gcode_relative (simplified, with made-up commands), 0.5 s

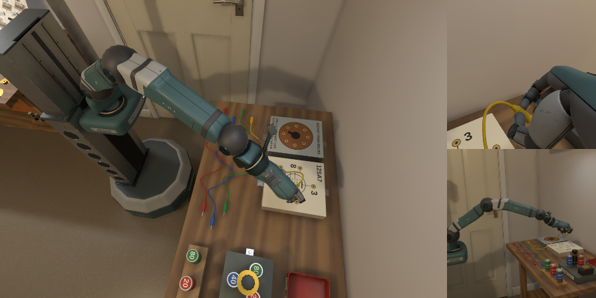R 804 -311 956, 53 19 -83, 54 -83 16, 0, tips 18 36 105, 19 55 108, 7 45 63. Base. Camera 675 -560 1556, -13 50 -85, 98 17 -5

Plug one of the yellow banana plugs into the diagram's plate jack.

G91 G1 X61.2 Y30.9 Z-40.0 A15.2 B-11.5 C-8.7 S0.0
